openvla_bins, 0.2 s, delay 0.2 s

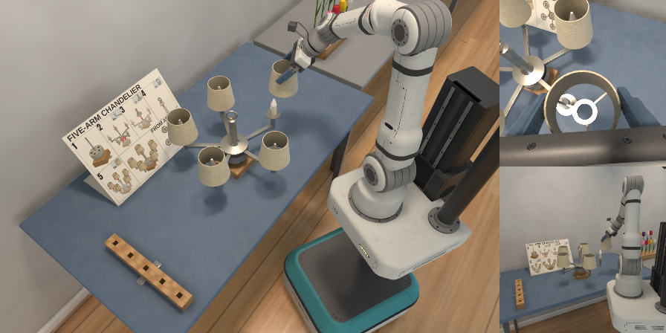R 109 -320 1295, -60 39 70, 18 -78 59, 86. Base. Camera 1157, -2 -61 -79

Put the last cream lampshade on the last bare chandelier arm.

123 142 134 128 124 122 188 128 128 128
